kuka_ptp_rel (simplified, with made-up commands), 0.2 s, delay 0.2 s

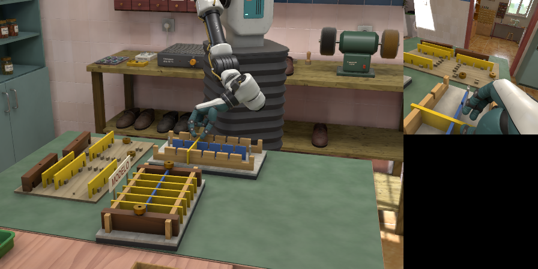R joints 30 -4 57 -57 -92 131, 531 -354 83, 33 -38 -86, -52 -84 17, 13, tips 15 33 125, 24 61 125, 6 61 125, -10 40 65, -22 39 59. Torso joints 441. Base. Camera 2040 -749 640, -91 24 -34, 26 97 0

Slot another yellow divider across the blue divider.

PTP_REL {A1 -3.21, A2 5.56, A3 6.15, A4 6.22, A5 -0.26, A6 -3.34}
GRIP(12.1)
